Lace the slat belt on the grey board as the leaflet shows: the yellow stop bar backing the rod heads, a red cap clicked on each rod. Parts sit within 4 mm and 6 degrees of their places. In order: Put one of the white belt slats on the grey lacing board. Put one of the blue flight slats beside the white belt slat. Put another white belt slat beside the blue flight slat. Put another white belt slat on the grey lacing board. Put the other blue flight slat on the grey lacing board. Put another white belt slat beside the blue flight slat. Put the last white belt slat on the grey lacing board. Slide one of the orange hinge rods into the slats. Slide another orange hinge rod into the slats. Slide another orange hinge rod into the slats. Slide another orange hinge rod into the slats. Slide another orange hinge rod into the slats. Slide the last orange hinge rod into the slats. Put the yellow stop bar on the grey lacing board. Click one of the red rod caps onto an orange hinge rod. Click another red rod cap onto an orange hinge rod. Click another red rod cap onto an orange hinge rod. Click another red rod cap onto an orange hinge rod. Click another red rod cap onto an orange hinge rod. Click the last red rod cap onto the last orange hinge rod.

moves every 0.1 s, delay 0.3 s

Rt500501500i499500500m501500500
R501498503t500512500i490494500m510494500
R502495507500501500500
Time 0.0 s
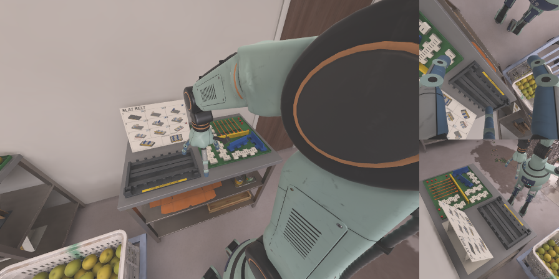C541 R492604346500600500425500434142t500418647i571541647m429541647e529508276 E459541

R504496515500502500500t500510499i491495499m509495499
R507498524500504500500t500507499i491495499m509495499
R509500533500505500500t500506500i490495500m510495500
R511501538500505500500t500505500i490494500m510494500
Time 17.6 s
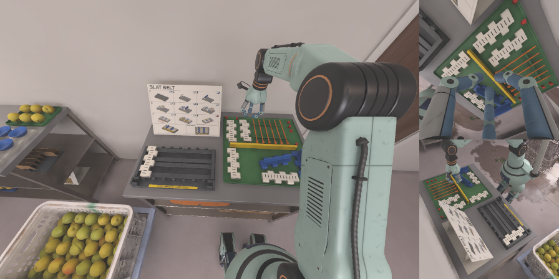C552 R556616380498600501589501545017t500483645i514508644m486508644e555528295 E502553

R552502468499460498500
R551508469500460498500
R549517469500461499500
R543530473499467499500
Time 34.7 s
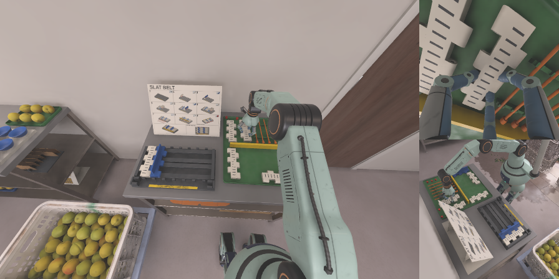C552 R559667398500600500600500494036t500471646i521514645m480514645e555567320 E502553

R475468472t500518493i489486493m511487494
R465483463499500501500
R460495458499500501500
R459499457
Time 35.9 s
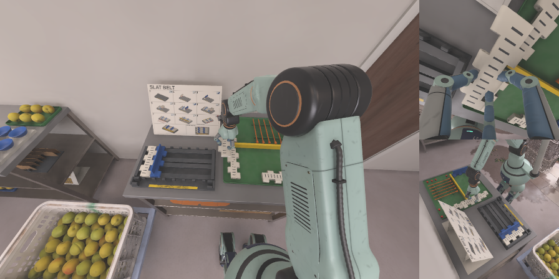C552 R514652357499600501600501494036t500470647i521512645m479512645e535531296 E502553

R443499481
R442499484500500502500t500520492i492486494m507486495
R441500486
R441500488
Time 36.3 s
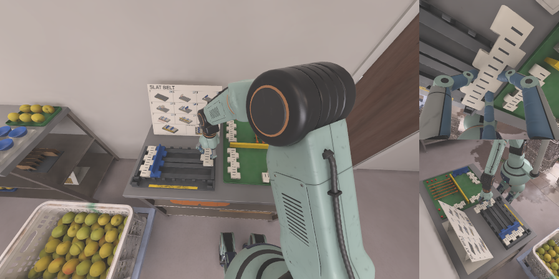C552 R490652347499600501600501495036t500470647i521512645m479512645e524531292 E502553

R442501489i493485494m506486495
R445503489
R456509491
R475516495
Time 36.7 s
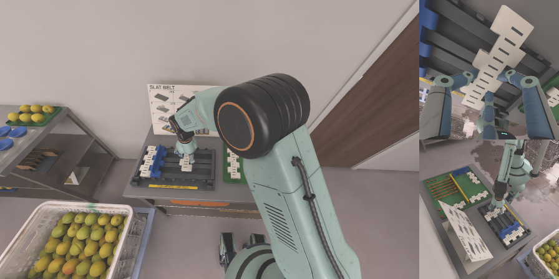C552 R467652342498600501600502494037t500469647i521512645m479512645e511536291 E502553

R491517498
R498510500
hold
R500500500500500501500
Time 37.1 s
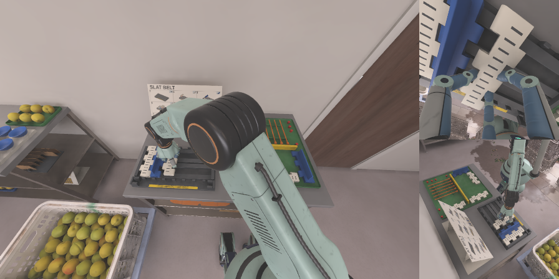C552 R452657339498600501600502494037t500469647i521512645m479512645e504543291 E502553

hold
hold
R502503500
R503507500501499501500
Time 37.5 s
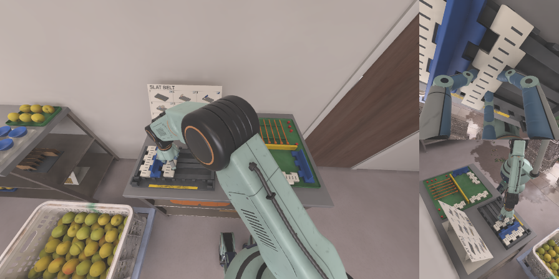C552 R451659339497600501600503494037t500469647i521512645m479512645e503544292 E502553

R502509500
R500507500
hold
R500501500
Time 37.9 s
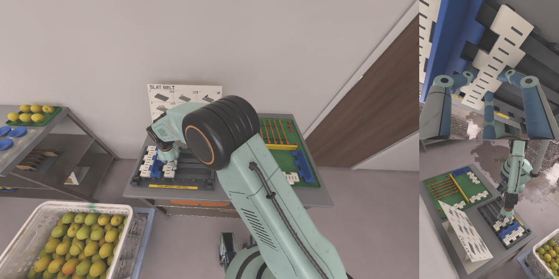C552 R452661339496600501600504495037t500469647i521512645m479512645e503544292 E502553

hold
Rt500521491i494486495
Rt500516494i495490497m505490497
Rt500506498i498496499m502497499
Rt500499500i501500500m499501500
Rt500497500i503501500m497501500
Rt500496500i505502500m495502500
Rt500494500i510505501m490505501
Rt500496500i509505501
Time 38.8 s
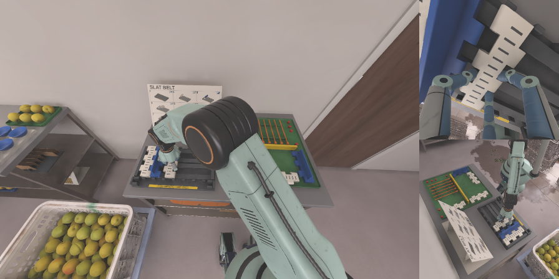C552 R452662339496600502600504495039t500467647i522512645m478513645e503545292 E502553

Rt500500499i506504501
Rt500502500m498502501
R500499500500500505500
R501498500500500510500
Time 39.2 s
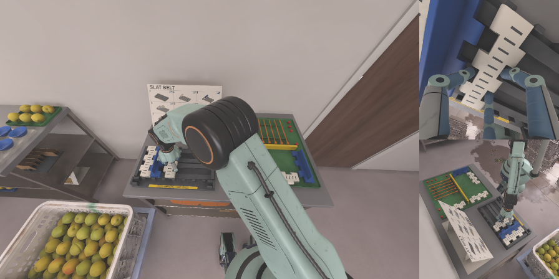C552 R452662339496600502600504495056t500461647i531517646m470517646e503545292 E502553

R502497500500499515500
R501497500500499517500
R499497500500500514500
R496498501500500508500
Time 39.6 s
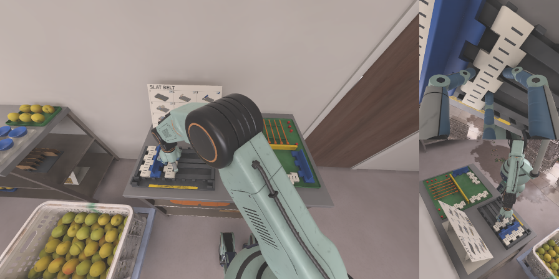C552 R452662339486599502599514496057t500464647i532518646m469518647e507541293 E502553

R492499501500500504500
R490500500
R490500500
R490500500
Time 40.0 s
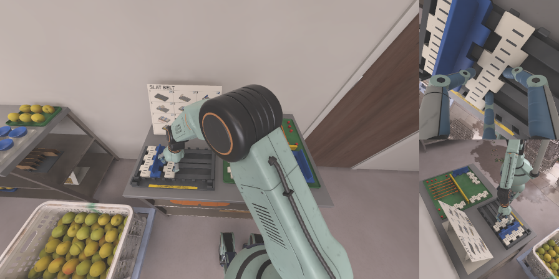C552 R450660339470595502595530496057t500464647i532518646m469518647e510540293 E502553

R494500500
hold
R502495500
R504489500
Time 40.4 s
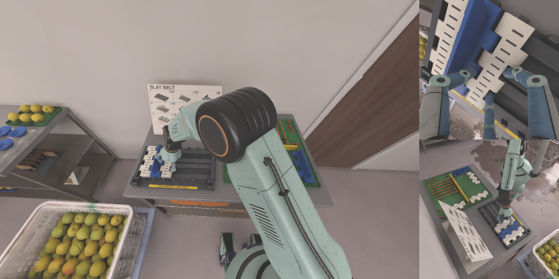C552 R446660339469595502595531496057t500464647i532518646m469518647e509541293 E502553

R503486500
R502487500
R501493499
R501497500
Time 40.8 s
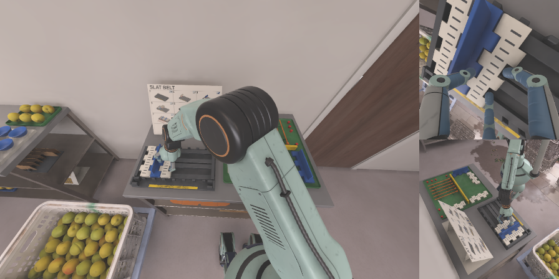C552 R447657339469595502595531496057t500464647i532518646m469518647e510538292 E502553

R500499500
hold
hold
hold
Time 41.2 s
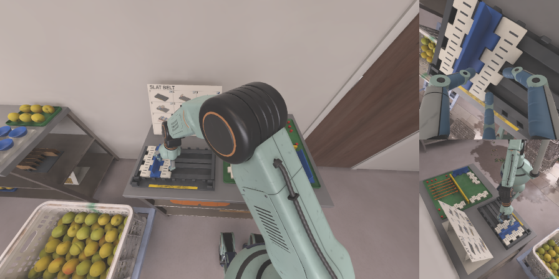C552 R447654339469595502595531496057t500464647i532518646m469518647e511537291 E502553

R509497503500500499500t500498500i501501500m498501500
R521495507
R536496513500500497500
R548499518499501495500
R554500519499501495500
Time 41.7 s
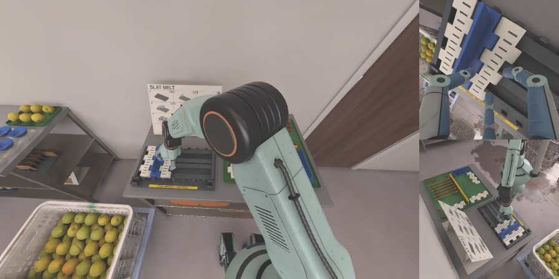C552 R451653340470595502595530496059t500462647i532519646m468519647e513536291 E502553

R557500520500501495500
R558500520500501494500
R557500520499501494500
R556500521499501494500
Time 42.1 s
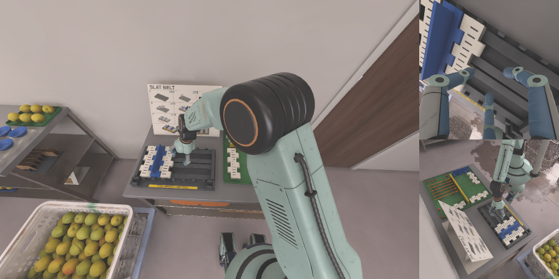C552 R474653348476597501597524495060t500462647i533519646m467519647e523533294 E502553

R556500523500501494500
R555500525500501494500
R553500527500501494500
R552501531500500494500
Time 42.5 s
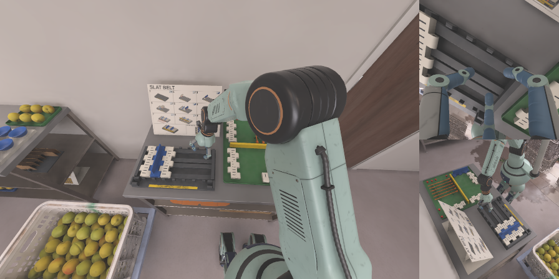C552 R496653356483599501598517493060t500462647i533519646m467519647e532533297 E502553

R548501535500500494500
R542500542500501495500
R534500547500501495500
R526501550500501495500
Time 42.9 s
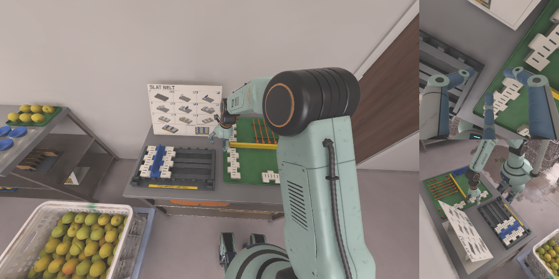C552 R519653368491600500599509493060t500462647i533519646m467519647e540538303 E502553

R519503549500501495500
R512511535
R505517518
R502513507501500499500
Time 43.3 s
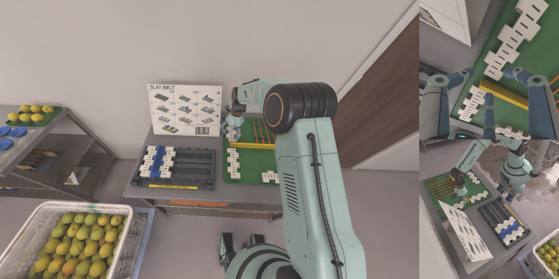C552 R534653389498600499600502491060t500462647i533519646m467519647e544554314 E502553

R500506503
hold
R500501500
hold
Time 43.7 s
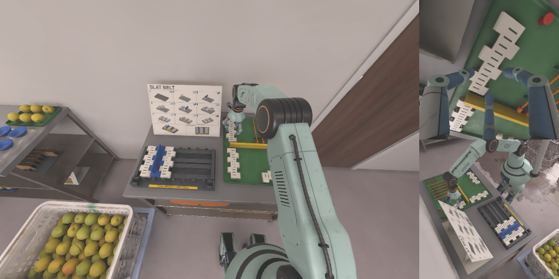C552 R536658397500600499600500491060t500462647i533519646m467519647e544562318 E502553

hold
R500509501
R501519501500501500500
R501522501
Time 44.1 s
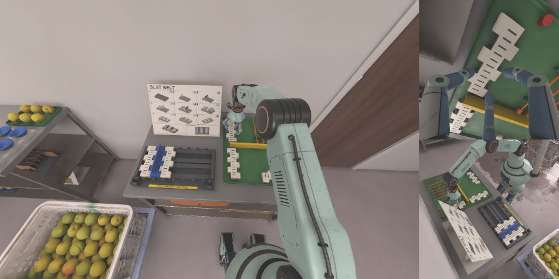C552 R536658397500600500600500491060t500462647i533519646m467519647e544561318 E502553

R501517501
R500509500
hold
hold
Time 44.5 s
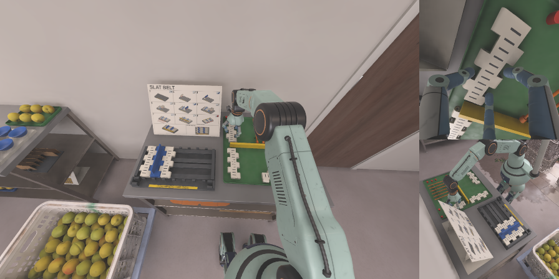C552 R537667397500600499599500490060t500462647i533519646m467519647e544566320 E502553

hold
Rt500513500i490494500m510494500
hold
Rt500512500i490494500m511493500
Rt500503499i498498499m503498499
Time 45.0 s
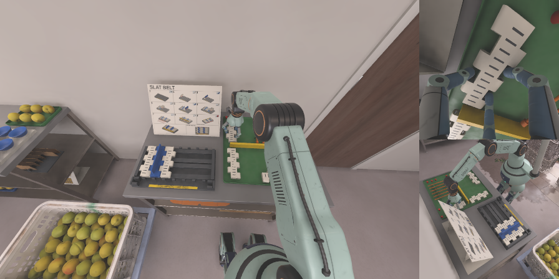C552 R536667397500600500599500490056t500464647i531518647m469518647e544567320 E502553

R500501500t500510495i491494495m509493495
Rt500516492i484489491m516489491
Rt500518492i483488491m517488491
Rt500519493i486487493m514487493
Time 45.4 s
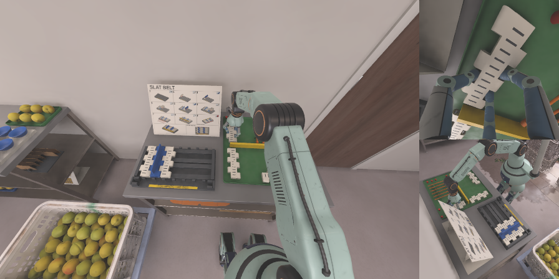C552 R536667397500600500599500490043t500471648i525515647m475516647e544567320 E502553

Rm513487494
Rt500518494i487487494m512487494
Rt500518493i488486493
R500493500
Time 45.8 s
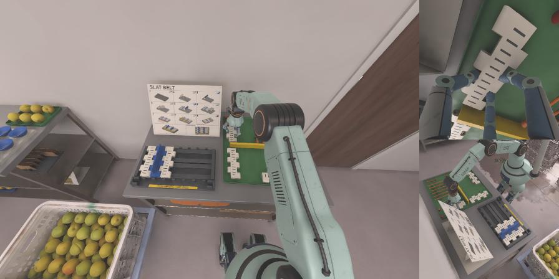C552 R536667397500600500599500490036t500472646i521515645m480515645e544567320 E502553

R500481500i488486493m512486493
R500466499
R500452497
R497452485i489485493m511485493
